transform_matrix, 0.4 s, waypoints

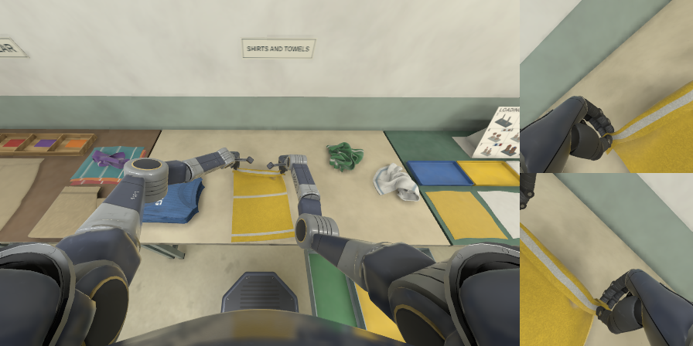R 652 -118 890, 0 0 -100, 99 13 0, 3, tips 19 40 123, 21 59 126, 4 58 125, -12 52 122, -27 55 110. L 667 124 901, 0 0 -100, -100 4 0, 0, tips 11 -42 122, 21 -55 124, 4 -57 126, -13 -51 122, -28 -53 109. Base. Head 0 54. Camera 109 0 1637, 58 0 -82, 0 -100 0
right matrix: -0.129 0.992 -0.005 0.652 0.992 0.129 -0.001 -0.118 0.000 -0.005 -1.000 0.890; gripper: 0.003; thumb: 0.019 0.040 0.123; index: 0.021 0.059 0.126; middle: 0.004 0.058 0.125; ring: -0.012 0.052 0.122; little: -0.027 0.055 0.110
left matrix: -0.044 -0.999 -0.004 0.667 -0.999 0.044 0.000 0.124 0.000 0.004 -1.000 0.901; gripper: 0.000; thumb: 0.011 -0.042 0.122; index: 0.021 -0.055 0.124; middle: 0.004 -0.057 0.126; ring: -0.013 -0.051 0.122; little: -0.028 -0.053 0.109
base: 0.000 0.000 0.000
head: 0.000 0.950

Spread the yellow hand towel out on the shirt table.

right matrix: -0.154 0.983 0.103 0.640 0.988 0.154 0.014 -0.118 -0.002 0.103 -0.995 0.867; gripper: 0.000; thumb: 0.017 0.052 0.118; index: 0.020 0.048 0.122; middle: 0.004 0.055 0.124; ring: -0.012 0.054 0.122
left matrix: -0.019 -0.995 0.098 0.637 -1.000 0.019 -0.007 0.124 0.005 -0.098 -0.995 0.885; thumb: 0.017 -0.054 0.118; index: 0.020 -0.048 0.122; middle: 0.004 -0.051 0.123
head: 0.002 0.950
